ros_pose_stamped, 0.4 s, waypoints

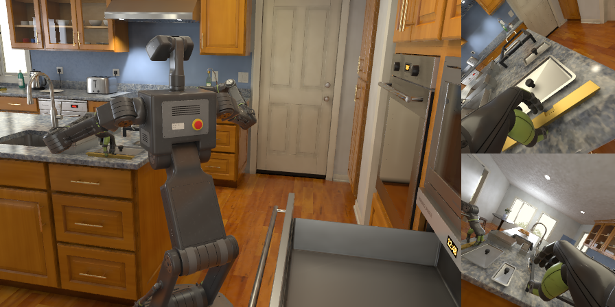R 561 -337 1171, 24 55 -80, 57 58 58, 34, tips 15 22 124, 21 71 126, 4 72 125, -12 72 121, -27 74 109. L 520 173 939, 0 0 -100, -74 67 0, 32, tips 15 -23 124, 24 -70 126, 6 -71 125, -10 -40 66, -22 -39 59. Base. Camera -1457 618 1487, 83 -49 -27, -51 -86 2
right_pose: {position: {x: 0.5608, y: -0.3375, z: 1.1709}, orientation: {x: 0.327, y: 0.889, z: 0.318, w: 0.019}}
right_gripper: {position: 0.0344}
right_thumb: {thumb_x: 0.0152, thumb_y: 0.0220, thumb_z: 0.1243}
right_index: {index_x: 0.0214, index_y: 0.0711, index_z: 0.1258}
right_middle: {middle_x: 0.0044, middle_y: 0.0717, middle_z: 0.1254}
right_ring: {ring_x: -0.0124, ring_y: 0.0718, ring_z: 0.1215}
right_little: {little_x: -0.0274, little_y: 0.0737, little_z: 0.1093}
left_pose: {position: {x: 0.5201, y: 0.1725, z: 0.9386}, orientation: {x: -0.406, y: 0.914, z: 0.001, w: 0.000}}
left_gripper: {position: 0.0322}
left_thumb: {thumb_x: 0.0152, thumb_y: -0.0232, thumb_z: 0.1242}
left_index: {index_x: 0.0235, index_y: -0.0702, index_z: 0.1257}
left_middle: {middle_x: 0.0060, middle_y: -0.0706, middle_z: 0.1254}
left_ring: {ring_x: -0.0104, ring_y: -0.0400, ring_z: 0.0661}
left_little: {little_x: -0.0215, little_y: -0.0393, little_z: 0.0595}
base: {forward: 0.0000, left: 0.0000, turn_left: 0.000}

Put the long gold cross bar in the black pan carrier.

right_pose: {position: {x: 0.5604, y: -0.3375, z: 1.1707}, orientation: {x: 0.329, y: 0.889, z: 0.317, w: 0.021}}
right_thumb: {thumb_x: 0.0154, thumb_y: 0.0225, thumb_z: 0.1244}
right_middle: {middle_x: 0.0046, middle_y: 0.0715, middle_z: 0.1250}
right_ring: {ring_x: -0.0124, ring_y: 0.0717, ring_z: 0.1215}
right_little: {little_x: -0.0275, little_y: 0.0736, little_z: 0.1093}
left_pose: {position: {x: 0.5201, y: 0.1725, z: 0.9266}, orientation: {x: -0.406, y: 0.914, z: -0.004, w: -0.001}}
left_gripper: {position: 0.0319}
left_thumb: {thumb_x: 0.0154, thumb_y: -0.0226, thumb_z: 0.1243}
left_index: {index_x: 0.0235, index_y: -0.0704, index_z: 0.1259}
left_middle: {middle_x: 0.0060, middle_y: -0.0701, middle_z: 0.1254}
left_ring: {ring_x: -0.0098, ring_y: -0.0401, ring_z: 0.0662}
left_little: {little_x: -0.0213, little_y: -0.0393, little_z: 0.0595}
base: {forward: 0.0001, left: 0.0000, turn_left: 0.001}
